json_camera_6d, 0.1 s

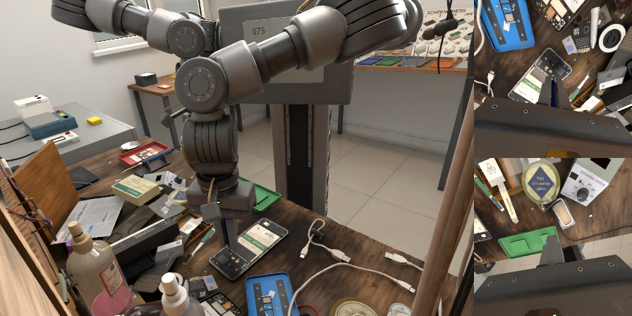R -70 5 722, 11 88 47, -68 -28 68, 0. L -16 153 531, 11 88 47, -95 -5 31, 8. Base. Camera 425, -11 -88 -47
{"right": {"position": [-0.070, 0.005, 0.722], "rotation": [-0.728, 0.391, -0.562, -0.676, -0.277, 0.683], "gripper": 0.000}, "left": {"position": [-0.016, 0.153, 0.531], "rotation": [-0.293, 0.480, -0.827, -0.950, -0.047, 0.309], "gripper": 0.008}, "base": [0.000, 0.000, 0.000]}

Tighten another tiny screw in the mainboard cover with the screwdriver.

{"right": {"position": [-0.069, 0.005, 0.722], "rotation": [-0.728, 0.391, -0.563, -0.676, -0.277, 0.683], "gripper": 0.000}, "left": {"position": [-0.016, 0.153, 0.531], "rotation": [0.213, 0.439, -0.873, -0.971, 0.194, -0.139], "gripper": 0.000}, "base": [0.000, 0.000, 0.000]}
